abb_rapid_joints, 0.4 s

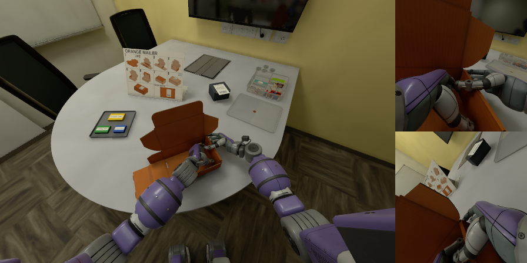R joints 26 17 -9 74 96 -46 12, 494 -84 820, 5 99 -11, 93 -8 -35, 46, tips 6 7 124, 15 91 126, 6 44 73, -10 40 66. L joints 26 9 -46 91 -15 -37 90, 447 -93 777, 19 -68 -71, -96 -28 0, 50, tips 15 -2 125, 14 -90 125, 6 -44 74, -10 -40 66. Torso joints 478. Base. Head -6 52. Camera 136 -7 1361, 61 -7 -79, -10 -99 0
T_ROB_R: MoveAbsJ [25.8,16.7,-8.7,73.7,95.6,-46.4,12.2], vmax, fine, tool0;
T_ROB_R: g_MoveTo 45.6;
T_ROB_R: Set_thumb [5.9,7.1,124.1];
T_ROB_R: Set_index [15.0,91.2,125.7];
T_ROB_R: Set_middle [6.3,44.2,72.9];
T_ROB_R: Set_ring [-10.1,40.4,66.2];
T_ROB_L: MoveAbsJ [26.3,9.0,-46.1,90.6,-14.7,-37.2,90.3], vmax, fine, tool0;
T_ROB_L: g_MoveTo 50.0;
T_ROB_L: Set_thumb [15.3,-2.0,124.8];
T_ROB_L: Set_index [13.6,-90.4,124.9];
T_ROB_L: Set_middle [5.7,-43.6,74.1];
T_ROB_L: Set_ring [-10.0,-40.2,66.1];
Set_torso [478.1];
Set_base [0.0,0.0,0.0];
Set_head [-6.0,52.0];

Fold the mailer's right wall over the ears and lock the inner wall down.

T_ROB_R: MoveAbsJ [26.6,15.6,-8.4,70.3,95.7,-46.7,2.7], vmax, fine, tool0;
T_ROB_R: g_MoveTo 33.7;
T_ROB_R: Set_thumb [-3.8,8.9,122.3];
T_ROB_R: Set_index [15.1,90.5,125.6];
T_ROB_R: Set_middle [6.3,42.2,75.0];
T_ROB_R: Set_ring [-10.1,40.5,66.6];
T_ROB_L: MoveAbsJ [27.3,7.2,-46.4,88.5,-14.8,-37.1,90.1], vmax, fine, tool0;
T_ROB_L: g_MoveTo 50.5;
T_ROB_L: Set_thumb [15.2,-1.9,124.7];
T_ROB_L: Set_index [15.1,-91.6,125.0];
T_ROB_L: Set_middle [5.7,-43.6,74.2];
T_ROB_L: Set_ring [-10.1,-40.2,66.2];
Set_base [0.2,-0.1,0.0];
Set_head [-6.0,51.9];
